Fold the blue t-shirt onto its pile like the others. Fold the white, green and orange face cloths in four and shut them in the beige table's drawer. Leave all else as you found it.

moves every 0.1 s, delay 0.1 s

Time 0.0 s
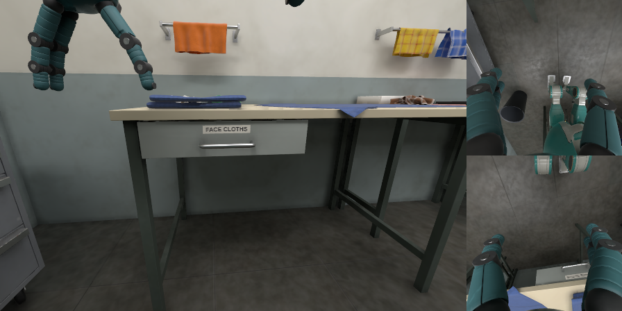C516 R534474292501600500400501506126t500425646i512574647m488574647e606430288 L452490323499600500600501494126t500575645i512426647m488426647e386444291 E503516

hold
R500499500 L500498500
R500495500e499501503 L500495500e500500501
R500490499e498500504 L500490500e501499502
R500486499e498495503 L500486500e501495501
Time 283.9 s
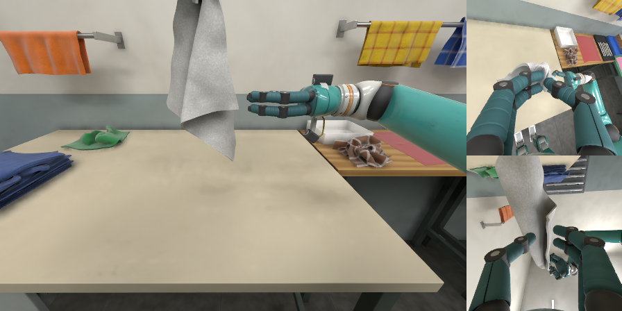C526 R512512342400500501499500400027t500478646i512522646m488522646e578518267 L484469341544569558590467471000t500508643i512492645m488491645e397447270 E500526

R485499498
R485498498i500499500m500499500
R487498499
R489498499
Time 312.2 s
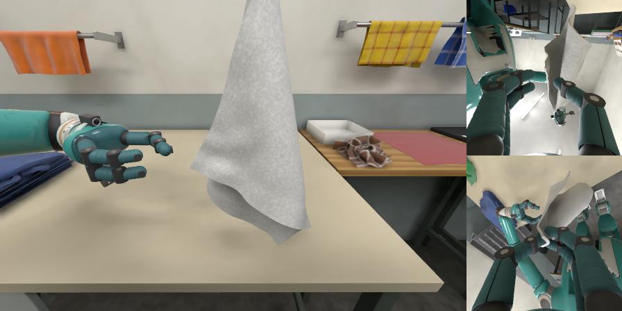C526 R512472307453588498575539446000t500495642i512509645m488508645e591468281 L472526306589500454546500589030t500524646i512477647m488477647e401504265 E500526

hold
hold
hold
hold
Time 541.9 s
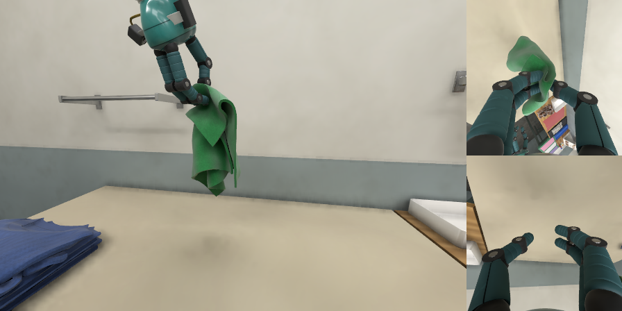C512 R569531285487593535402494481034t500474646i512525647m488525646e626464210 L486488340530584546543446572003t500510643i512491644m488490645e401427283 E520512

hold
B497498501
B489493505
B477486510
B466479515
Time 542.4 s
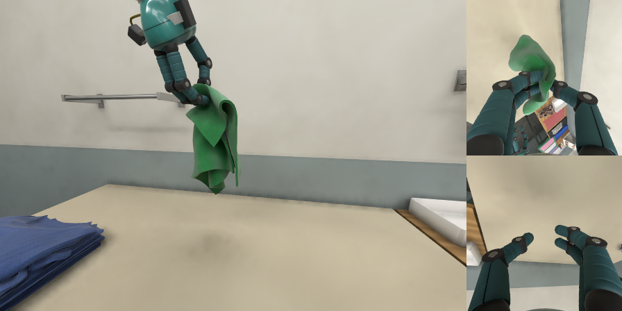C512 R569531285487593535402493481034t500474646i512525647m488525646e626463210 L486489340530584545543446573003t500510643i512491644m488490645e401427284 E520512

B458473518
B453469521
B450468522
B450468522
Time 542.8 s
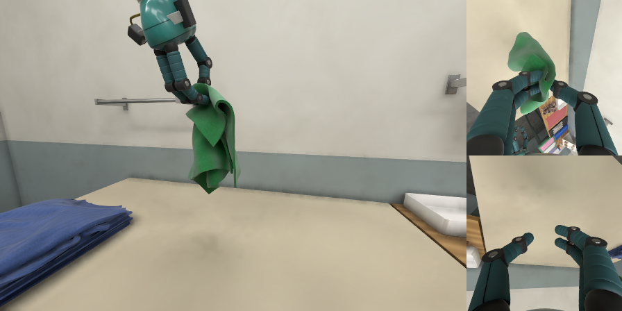C512 R569531285487593535402494481034t500474646i512525647m488525646e626464212 L486488340530584546543445572003t500510643i512491644m488490645e401427287 E520512

B453470521
B459474519
B468479515
B478486510
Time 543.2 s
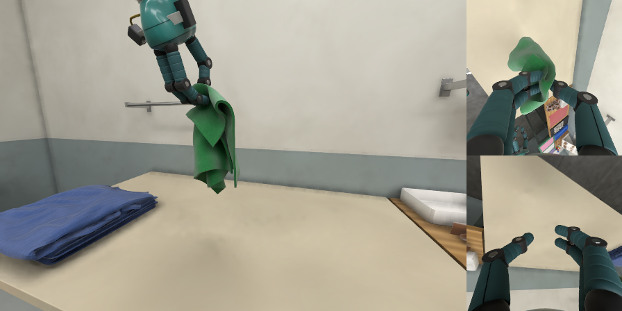C511 R569531285487593536402494481034t500474646i512525647m488525646e626464212 L486488340530584546543445572003t500510643i512491644m488490645e401427287 E520512

B490494504
hold
hold
hold
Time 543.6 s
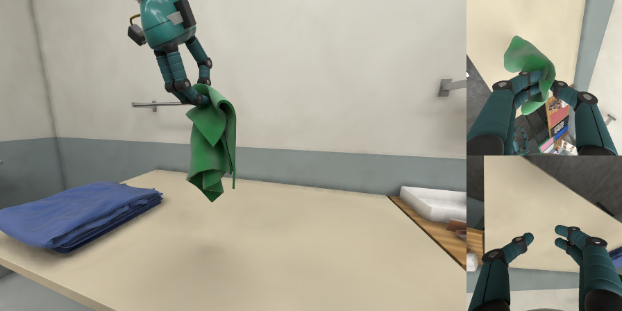C512 R569531285487593535402494481034t500474646i512525647m488525646e626464210 L486488340530584546543445572003t500510643i512491644m488490645e401427283 E520512

hold
hold
hold
hold
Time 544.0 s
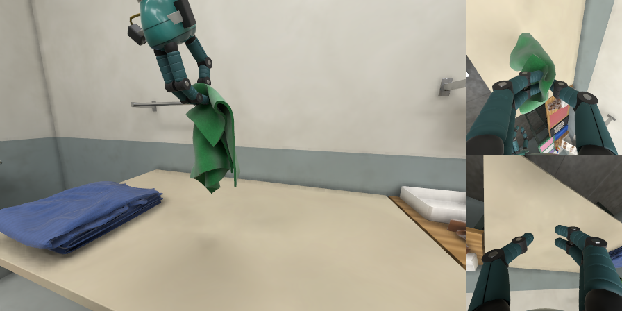C511 R569531285487593535402494481034t500474646i512525647m488525646e626464210 L486488340530584546543445572003t500510643i512491644m488490645e401427284 E520512

hold
hold
hold
hold
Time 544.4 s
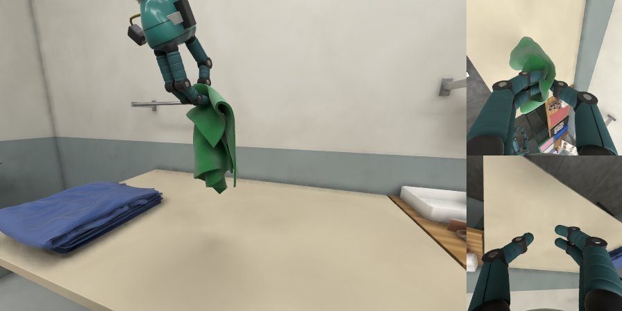C512 R569531285487593535402494481034t500474646i512525647m488525646e626464210 L486488340530584546543446572003t500510643i512491644m488490645e401427283 E520512

hold
E498500
E483504
E457512
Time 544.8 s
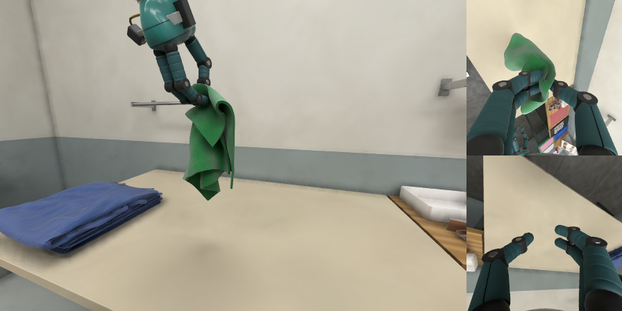C512 R569531285487593535402494480034t500474646i512525647m488525646e626464211 L485488340530584546542446573003t500510643i512491644m488490645e401427283 E520512

E433519
E425521
E441517
hold
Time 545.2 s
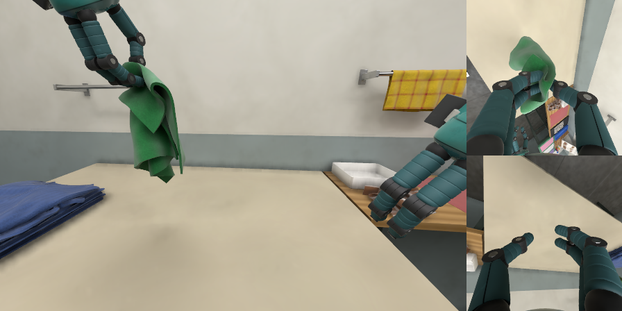C516 R551530301478593530411494455034t500474646i512525647m488525646e626462244 L456487332516584552522446581003t500510643i512491644m488490645e389425254 E505516

hold
hold
hold
hold
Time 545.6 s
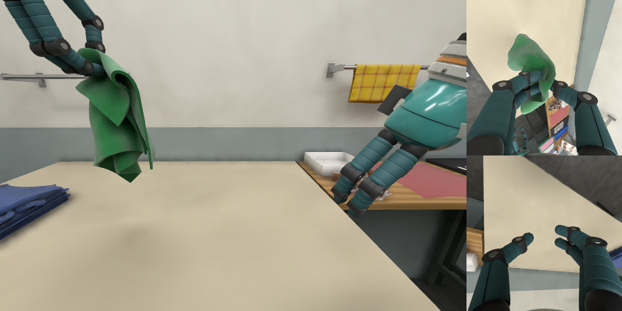C517 R545529305476593529415494448034t500474646i512525647m488525646e624461254 L448486328512584553515446582003t500510643i512491644m488490645e387425246 E500517

hold
hold
hold
hold
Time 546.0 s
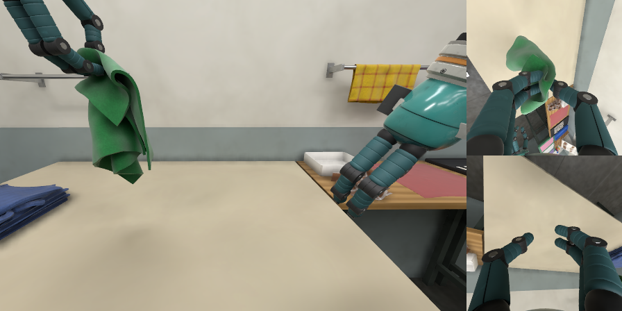C517 R545529305476593529415494448034t500474646i512525647m488525646e624461254 L447486328512584553515446583003t500510643i512491644m488490645e387425245 E500517

hold
hold
hold
hold
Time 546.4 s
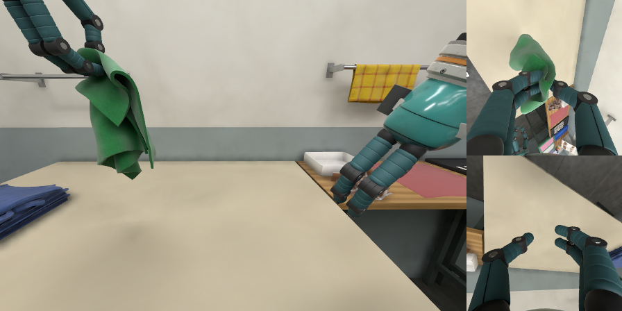C517 R545529305476593529415494448034t500474646i512525647m488525646e624461254 L447486328512584553515446583003t500510643i512491644m488490645e387425245 E500517

hold
hold
hold
hold
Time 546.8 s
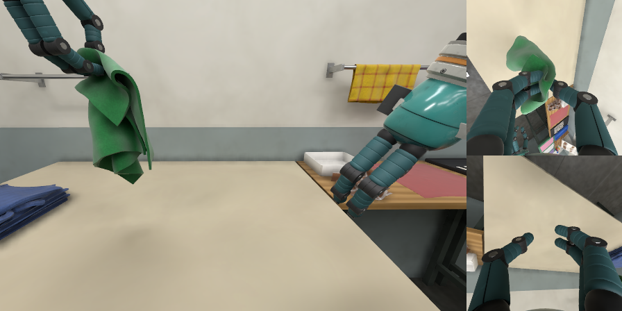C517 R545529305476593529415494448034t500474646i512525647m488525646e624461254 L447486328512584553515446583003t500510643i512491644m488490645e387425245 E500517

hold
hold
hold
hold
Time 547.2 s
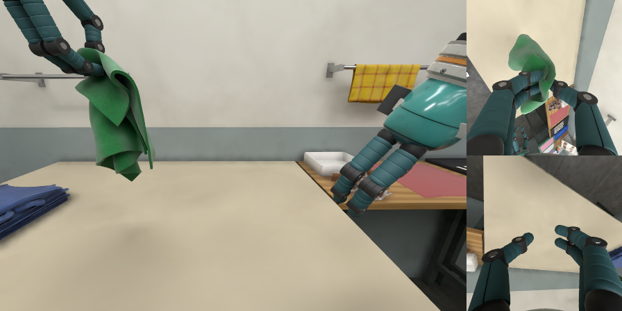C517 R545529305476593529415494448034t500474646i512525647m488525646e624461254 L447486328512584553515446583003t500510643i512491644m488490645e387425245 E500517

hold
hold
hold
hold
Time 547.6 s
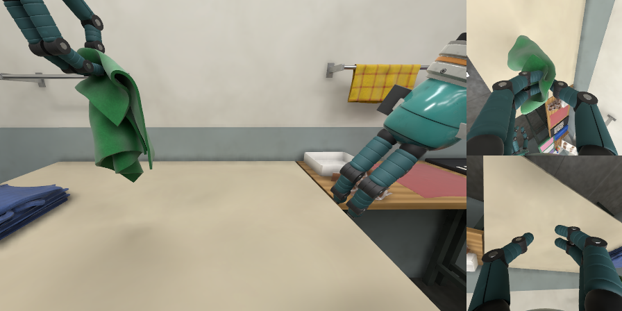C517 R545529305476593529415494448034t500474646i512525647m488525646e624461254 L447486328512584553515446583003t500510643i512491644m488490645e387425245 E500517

hold
hold
hold
hold
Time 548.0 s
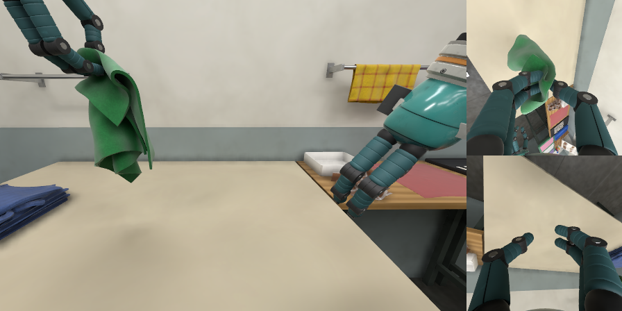C517 R545529305476593529415494448034t500474646i512525647m488525646e624461254 L447486328512584553515446583003t500510643i512491644m488490645e387425245 E500517

hold
R500500501502500501500 L503500500500499500500
R499499502504499503500 L508500501500498500500
R499498503507499505500 L513499502500497500500
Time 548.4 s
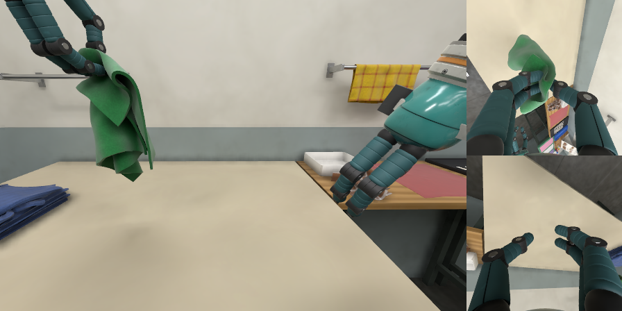C517 R545529305474592530415494448034t500474646i512525647m488525646e624461254 L448486328512584553514446583003t500510643i512491644m488490645e388425246 E500517

R499497504509499507500 L515498502500496500500
R498497504509498507500 L516498502500496500500
R498498504509498507500 L516498502500496499500
R498499505510499507500 L516498502500496499500
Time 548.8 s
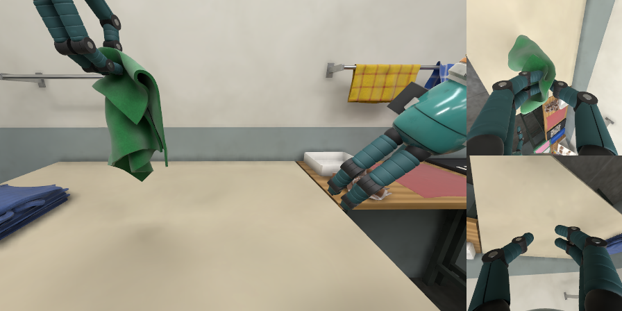C517 R543528307465584541417492445034t500474646i512525647m488525646e628463250 L455485329509584554510446583003t500510643i512491644m488490645e393422250 E500517

R498498505510499507500 L516499502500497500500
R499497505509498507500 L516499502500497500500
R498498504509498507500t500501500i500499500m500499500 L516498502500496500500
R498498504510498507500 L517498502500496500500
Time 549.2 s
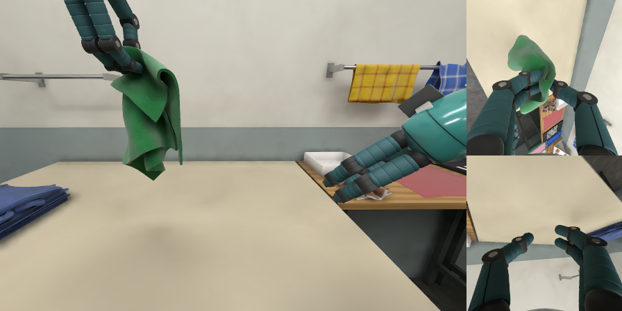C517 R542526310456574551419492442034t500474646i512525647m488525646e631465245 L462485330506584554506446584003t500510643i512491644m488490645e399421254 E500517

R498498504510499507500 L517499502500496500500e518492507
R498498505510499507500 L516499502500496500500
R498498505509498507500 L516498502500496500500
R499498505509498507500 L516498502500496500500
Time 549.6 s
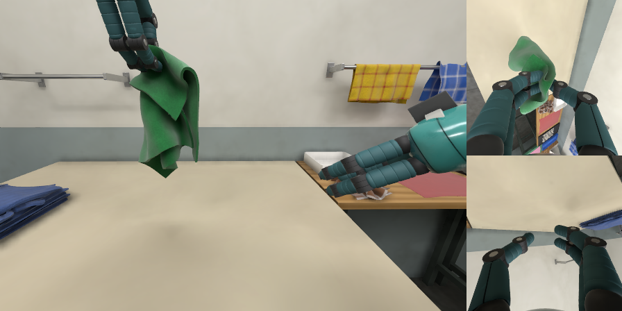C517 R541525312447560560421492439032t500475646i512524647m488524646e633469241 L469484331503584554501446584003t500510643i512491644m488490645e407417257 E500517

R499499505510499508500 L516498503500496500500
R498499505510499508500 L516498503500496499500
R498498505509498507500t500501500i500499500m500499500 L517498502500496499500
R498498505509498507500 L517499502500497500500
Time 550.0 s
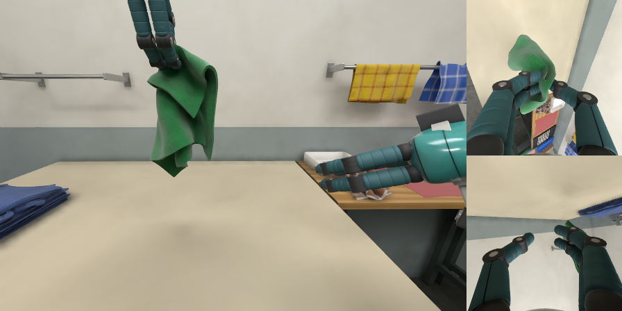C517 R540524314440545566424493436032t500475646i512524647m488524646e635478236 L476483332500584554496446584003t500510643i512491644m488490645e414416261 E500517

R498499505510499507500 L516499502500497500500
R497499504510499507500 L516499502500496500500
R498498505510499507500 L516498502501496500500
R498498505510499507500 L516498502501496500500
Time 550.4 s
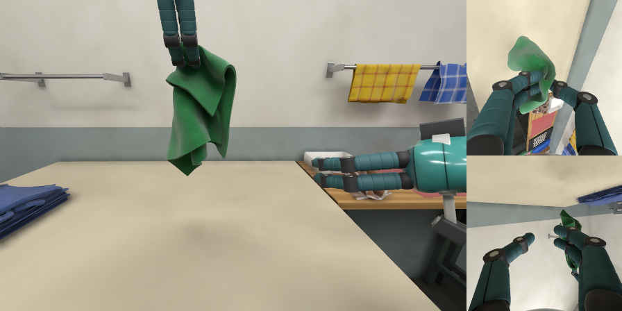C517 R539523317434528570426495433030t500476646i512523647m488523646e635490232 L484483333497584554492446584003t500510643i512491644m488490645e422416264 E500517

R498499505509499507500 L516498502500496500500
R498499505509498507500 L517499502500496500500
R498498506510498507500t500501499 L516499502500496500500e520498502
R498498506510499507500t500501500i500499500m500499500 L516498503500496500500e519499502
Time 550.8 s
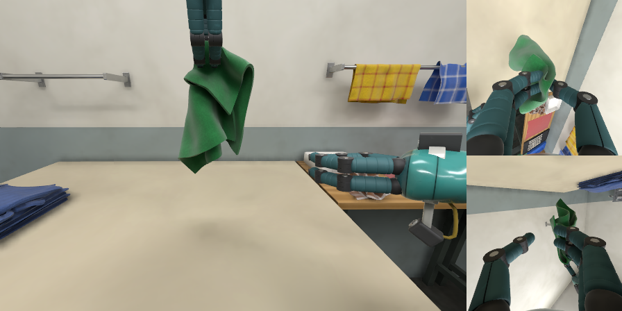C517 R538522319430511571428497430030t500476646i512523647m488523646e632505226 L491482334494584554487445583003t500510643i512491644m488490645e430415266 E500517

R497499505509499507500 L516498502500497499500e520500503
R498500504508499506500 L513501502500497499500
R498498504507499505500 L510498502501497500500
R499499503505500504500 L508499501500498500500
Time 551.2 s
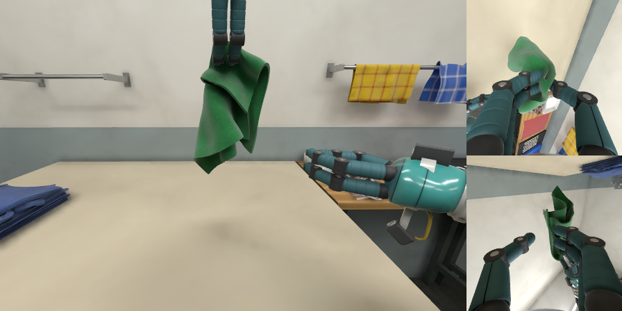C517 R537521321429495570430499429028t500477646i512522647m488522646e625520222 L497482335491584554483445582002t500510643i512491644m488490645e438415267 E500517

R499500501503500502500 L506499501
hold
hold
R500500500500500501500
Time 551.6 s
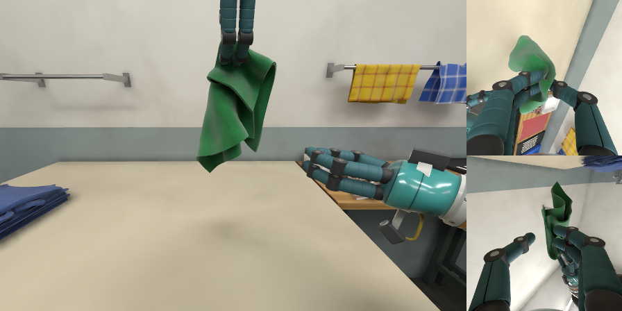C517 R537520322429490570430500428028t500477646i512522647m488522646e622525221 L499481335491584554482446582002t500510643i512491644m488490645e441416267 E500517

hold
hold
hold
hold
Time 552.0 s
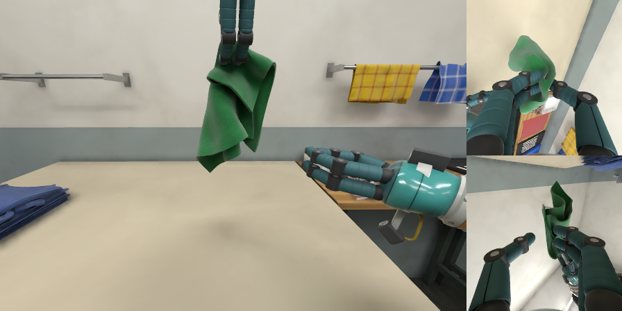C517 R537520322429490570430500428028t500477646i512522647m488522646e621525220 L499481335491584554482446582002t500510643i512491644m488490645e441416267 E500517

hold
L500501500
hold
hold
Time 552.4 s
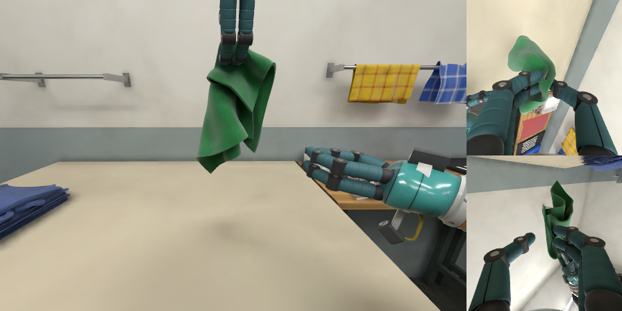C517 R537520322429490570430500428028t500477646i512522647m488522646e621525220 L499482335491584554482446582002t500510643i512491644m488490645e441416267 E500517

hold
hold
hold
hold
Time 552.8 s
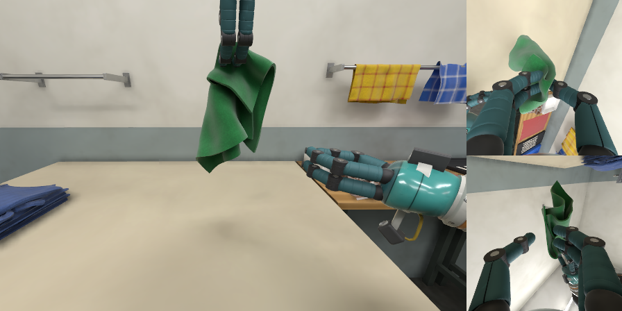C517 R537520322429490570430500428028t500477646i512522647m488522646e621525220 L499482335491584554482446582002t500510643i512491644m488490645e441416267 E500517

hold
hold
hold
hold
hold
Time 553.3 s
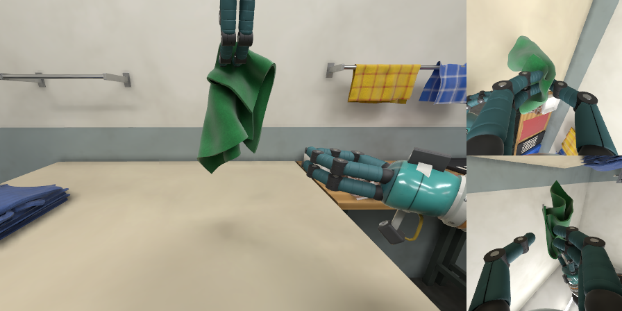C517 R537520322429490570430500428028t500477646i512522647m488522646e622525220 L499482335491584554482446582002t500510643i512491644m488490645e441416267 E500517

hold
hold
hold
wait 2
R498500502501499501500 L499497499500501500500
